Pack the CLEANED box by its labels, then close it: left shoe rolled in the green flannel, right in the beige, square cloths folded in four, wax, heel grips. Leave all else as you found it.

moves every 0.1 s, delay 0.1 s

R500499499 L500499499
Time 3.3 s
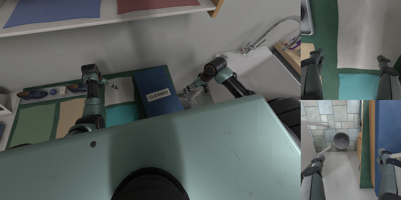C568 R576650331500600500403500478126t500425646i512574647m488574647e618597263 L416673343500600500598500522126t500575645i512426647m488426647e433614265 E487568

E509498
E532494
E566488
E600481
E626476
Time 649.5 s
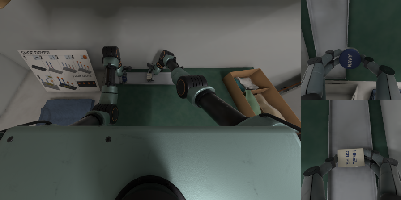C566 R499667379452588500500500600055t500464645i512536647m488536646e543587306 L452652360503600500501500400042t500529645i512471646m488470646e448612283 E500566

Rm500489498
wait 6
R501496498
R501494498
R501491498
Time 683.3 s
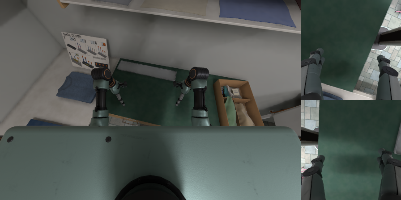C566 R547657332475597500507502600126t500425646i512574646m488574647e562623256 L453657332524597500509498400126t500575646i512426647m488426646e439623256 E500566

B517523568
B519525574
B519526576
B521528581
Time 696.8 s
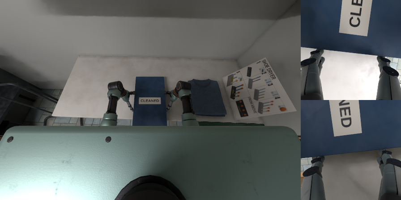C566 R536687333472596500507502600126t500425646i512574647m488574647e554623254 L464687333529596500507498400126t500575646i512426647m488426646e446624254 E500566

R496476498 L504476499
R496476498 L504476499
R496476499 L504476499
R496475499 L504475499
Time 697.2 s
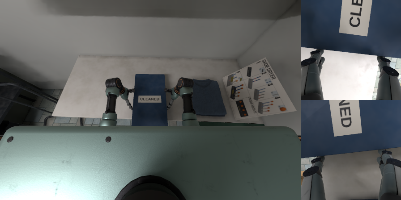C566 R536678333472596500507502600126t500425646i512574646m488574647e553623253 L464678333529596500507498400126t500575646i512426647m488426646e447624253 E500566

R496475499 L504475499
R497476499 L504475499i500502500
R497479499 L504478499
R496481499 L504481500t500499500
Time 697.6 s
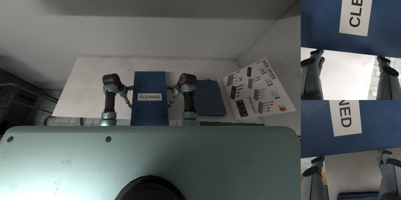C566 R536668333472596500507502600126t500425646i512574646m488574647e552623254 L464668333529596500507498400126t500575646i512426647m488426646e447624254 E500566

R496485499 L504485500
R496489499 L504489500
L504493499
Lt500498501
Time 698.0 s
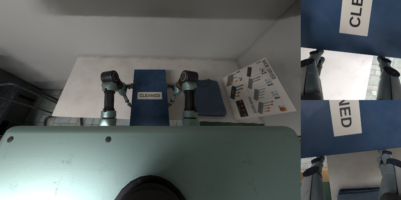C566 R536663333472596500507502600126t500425646i512574646m488574647e551623255 L464664333529596500507498400126t500576645i512426646m488426646e448623255 E500566

hold
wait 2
B499499498
B498498494
R497498498t500501500 Li500501501 B496497491
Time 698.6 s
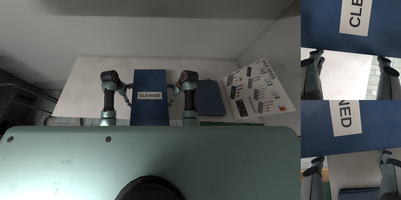C566 R536663333472596500507502600126t500425646i512574646m488574647e552623255 L464663333529596500507497400126t500575645i512426646m488426646e448623255 E500566

B495496489
Ri500499501 Lt500498501 B495496487
Ri500499501 B495495486
B494494484
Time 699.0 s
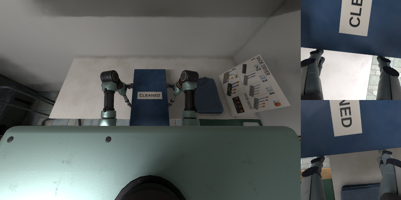C566 R536663333472596500507502600126t500425645i512575646m488574647e551623256 L464663333529596500507498400126t500575646i512426647m488426646e447623255 E500566

Li500502501 B493494483
B493494482
B494494483
Rt500499500i500498501 B494494483
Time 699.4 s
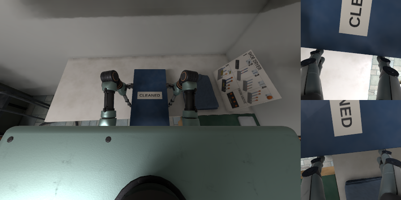C566 R536663333472596500507502600126t500425645i512575647m488574647e551623256 L464663333529596500507498400126t500575646i512426647m488426646e447623255 E500566

B494495484
B494495486
Li500502500 B495496488
B496497490
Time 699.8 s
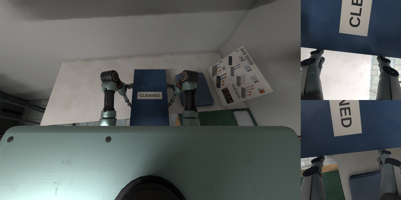C566 R536663333472596500507502600126t500425646i512574647m488574647e551623256 L464663333529596500507497400126t500575646i512426647m488426646e447623255 E500566

B497498492
Ri500498500 B499498495
hold
B499499498
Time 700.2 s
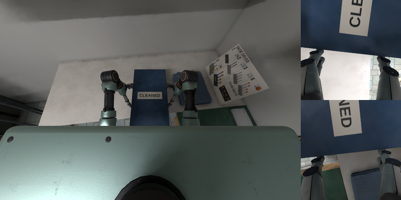C566 R536663333472596500507502600126t500425645i512574647m488574647e551623255 L464663333529596500507497400126t500575646i512426646m488426646e448623255 E500566

Ri500499500 B498499496
R496499498 B497498493
B497497490
Rt500501500 B495496488
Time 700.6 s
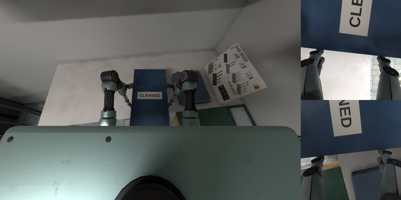C566 R536663333472596500507502600126t500425645i512574646m488574647e551623255 L464663333529596500507497400126t500575646i512426646m488426646e448623255 E500566

Li500501501 B494495486
Lt500498500 B494494485
B494494483
L504499499 B494494483
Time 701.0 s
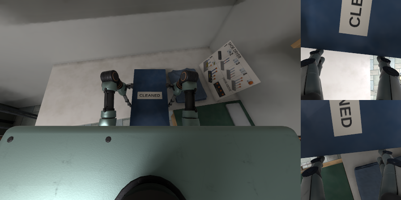C566 R536663333472596500507502600126t500425645i512574646m488574647e551623256 L464663333529596500507498400126t500575645i512426647m488426646e447623255 E500566

Li500502501 B493494482
B493494482
B493495483
B494495485
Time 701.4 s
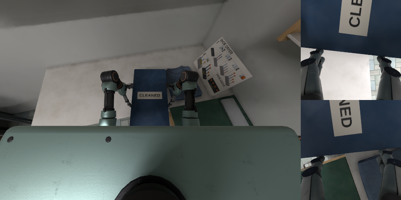C566 R536663333472596500507502600126t500425645i512574646m488574647e551623256 L464663333529596500507498400126t500575645i512425647m488426646e447623255 E500566

Lt500499501 B495495486
B496496488
Ri500498501 Li500503500 B497497491
B498498493
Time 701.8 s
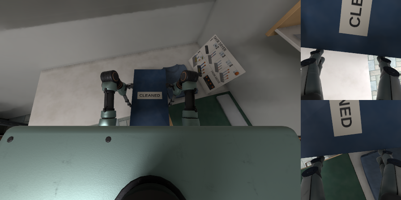C566 R536663333472596500507502600126t500425645i512574646m488574647e551623256 L464663333529596500507498400126t500575645i512426647m488426646e447623255 E500566

B498498496
Lt500498501
B499499498
Li500501501 B499499495
